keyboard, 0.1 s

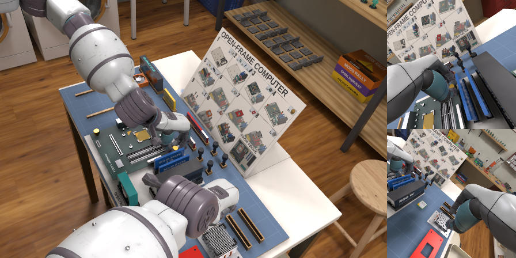R 100 743 385, 0 100 0, 73 0 68, 10, tips 21 36 154, 24 79 154, 9 54 93. L 9 876 694, 0 100 1, -81 0 -59, 4, tips 25 -45 152, 35 -72 155, 9 -67 153. Camera 926, 6 75 66, 100 -8 0

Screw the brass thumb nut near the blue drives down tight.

R> x1 L> e2 x4
